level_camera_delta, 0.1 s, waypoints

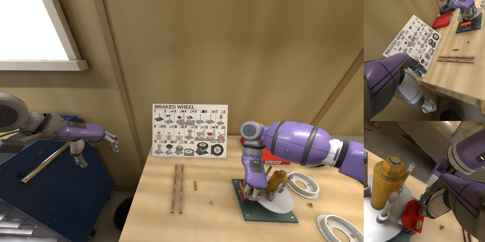R 254 459 239, 0 100 0, -15 0 -99, 7, tips 15 38 125, 24 57 126, 6 63 126, -10 41 66. L -263 306 268, 0 100 0, -72 0 -69, 75, tips 15 -2 125, 24 -92 126, 7 -92 126, -10 -40 66. Base. Head 1 33. Camera 1374, 0 54 84, 100 0 0

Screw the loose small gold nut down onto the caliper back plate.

R499500500501553500493t502510496i498492497m500493497r500500497 L501499500499498501499i500500500m500500500r500500499 B500500500 E501499
